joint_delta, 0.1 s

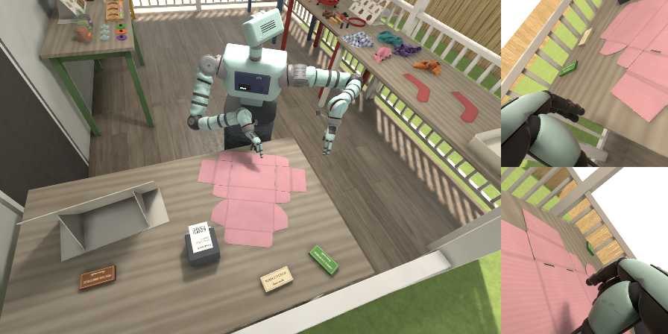R joints 46 19 -58 123 29 -95 70, 409 76 864, 33 14 -93, 71 61 34, 60, tips 13 -11 103, 13 87 104, 5 36 62. L joints -25 84 38 131 92 -75 56, 385 408 957, 0 0 -100, -100 0 0, 81, tips 13 10 103, 18 -89 104, 3 -89 105. Torso joints 204. Base. Camera 1263 75 1839, -61 -2 -79, -12 99 7

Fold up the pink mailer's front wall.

R473477525517580359600501t500500500i500502500m500500500 L500500499500500500500500 B500500500
